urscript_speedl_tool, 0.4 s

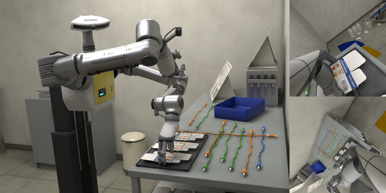R 121 127 1152, 43 4 90, 8 99 -8, 62, tips 15 28 134, 25 64 135, 5 150 123, -11 65 131. L 55 535 1261, 0 100 2, 35 -2 93, 102, tips 9 7 133, 26 -112 135, 7 -110 135, -11 -43 68. Base. Camera 563, -1 21 98, 100 7 0

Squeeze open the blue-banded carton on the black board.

speedl(in_tool([0.000, 0.001, -0.001, 0.00, 0.00, 0.00]), a=5) # right
rq_move(102) # right
set_thumb([0.000, 0.000, 0.000]) # right
set_index([0.000, 0.000, 0.000]) # right
set_middle([0.000, 0.000, 0.000]) # right
set_ring([0.000, 0.000, 0.000]) # right
speedl(in_tool([0.000, 0.010, -0.016, 0.26, 0.00, 0.00]), a=5) # left
rq_move(49) # left
set_thumb([0.000, 0.000, 0.000]) # left
set_index([0.000, 0.000, 0.000]) # left
set_middle([0.000, 0.000, 0.000]) # left
set_ring([0.000, -0.003, -0.010]) # left
set_base([0.000, 0.000, 0.000])
